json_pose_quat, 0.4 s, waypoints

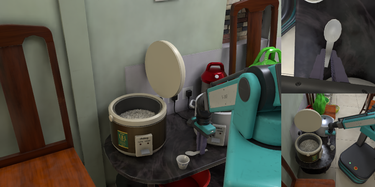R 262 -428 433, 0 0 -100, 71 -71 0, 15. Camera 164 666 1284, 31 -84 -44, -94 -33 -3
{"arm": {"position": [0.262, -0.428, 0.433], "rotation": [0.001, -0.924, -0.384, -0.001], "gripper": 0.015}}

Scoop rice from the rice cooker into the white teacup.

{"arm": {"position": [0.267, -0.425, 0.450], "rotation": [0.001, -0.920, -0.392, -0.001], "gripper": 0.000}}
